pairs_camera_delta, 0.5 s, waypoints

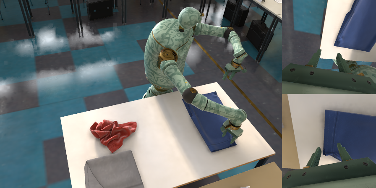R 539 274 1570, -4 71 70, -61 -57 55, 53. L 642 -117 1883, -21 73 65, -92 6 -38, 50. Base. Camera 2150, 4 -71 -70

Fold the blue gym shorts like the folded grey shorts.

R: position x=-13 y=+42 z=+31 rotation rx=+3.4 ry=+12.6 rz=+14.5 | L: position x=+0 y=+0 z=+0
